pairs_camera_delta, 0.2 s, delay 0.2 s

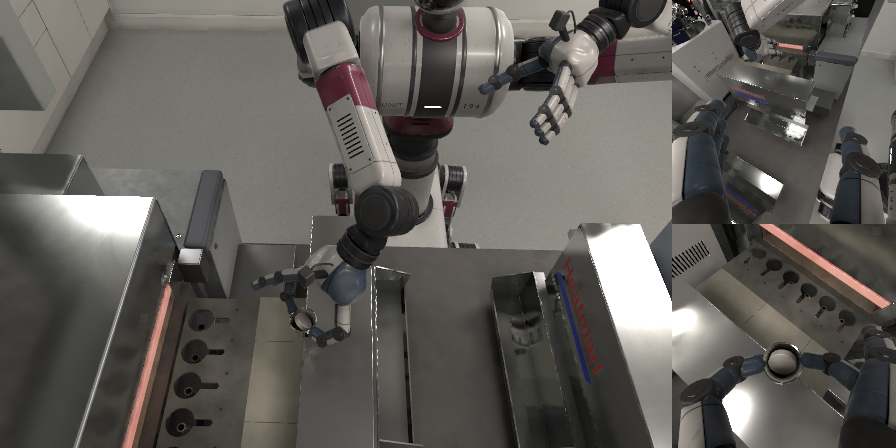R -57 156 806, -55 74 39, -66 -67 35, 36, tips 0 -28 129, 23 89 139, 0 25 130, -23 89 139. L 295 -195 850, -72 66 19, -38 -61 70, 126, tips 0 76 145, 23 -74 147, 0 -74 147, -23 -74 147. Camera 1825, 0 -60 -80

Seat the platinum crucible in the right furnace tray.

R: position x=-83 y=+2 z=+8 rotation rx=+1.3 ry=+9.9 rz=+14.8 grip=-15 thumb thumb_x=+0 thumb_y=+2 thumb_z=-1 index index_x=+0 index_y=+0 index_z=+0 middle middle_x=+0 middle_y=-3 middle_z=-1 ring ring_x=+0 ring_y=+0 ring_z=+0 | L: position x=+0 y=+0 z=+0
